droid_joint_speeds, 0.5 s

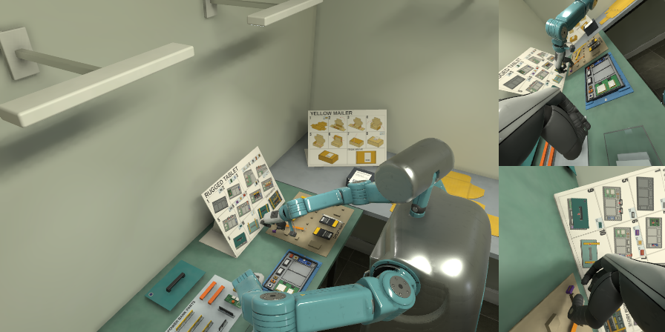R joints 63 24 -70 86 17 -79 36, 604 -160 27, 10 -42 -90, 97 25 -1, 12, tips 17 28 107, 18 66 108, 7 43 74. L joints 122 54 -143 110 122 -20 -40, 457 219 71, 0 0 -100, -42 91 0, 0, tips 21 -44 80, 17 -47 124, 6 -43 74. Torso joints 292. Base. Camera 14 922 1145, 46 -70 -55, -84 -54 -2

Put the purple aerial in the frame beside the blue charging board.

[0.00, -0.20, -0.23, -0.20, -0.36, -0.16, 0.01, 0.88, 0.000, 0.000, 0.000, 0.000, 0.000, 0.000, 0.000, 0.000, 0.000, 0.00, 0.00, 0.00, 0.00, 0.00, 0.00, 0.01, 1.00, 0.000, 0.000, 0.000, 0.000, 0.000, 0.000, 0.000, 0.000, 0.000, 0.000, 0.000, 0.000, 0.000]
